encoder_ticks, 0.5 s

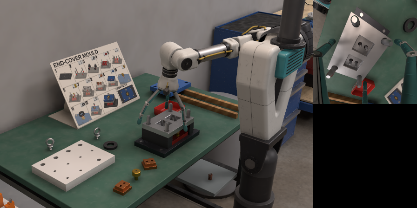R joints 65 53 -84 121 65 -84 68, 507 -204 934, 9 0 -100, 100 1 9, 175, tips 0 -106 194, 92 54 194, -92 54 194. Torso joints 474. Base. Camera -415 1076 1735, 55 -73 -42, -79 -61 3
2789,2654,1091,3426,2784,1097,2818,175,0,-106,194,92,54,194,-92,54,194,474,0,0,2048

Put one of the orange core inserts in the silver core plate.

2855,2667,1129,3465,2867,1035,2825,175,0,-106,194,91,54,194,-91,54,193,476,0,0,2048
